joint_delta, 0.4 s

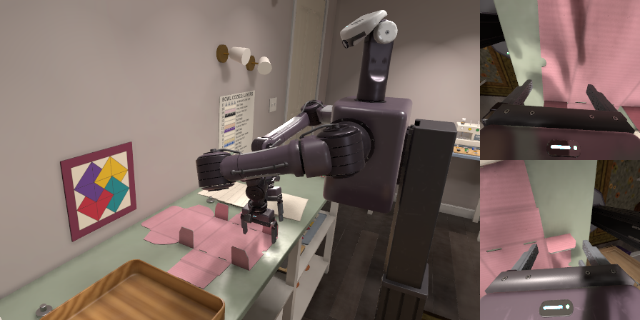R joints 86 38 -111 103 -67 6 65, 401 -129 892, -24 12 -96, -97 0 24, 90. L joints 75 18 -105 99 -60 -15 76, 397 -33 864, -1 -21 -98, 100 -1 -1, 110. Torso joints 812. Base. Camera -38 935 1517, 46 -83 -32, -87 -49 4

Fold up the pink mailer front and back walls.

R463473487449528489477500 L462481486419529536446500 B500500500
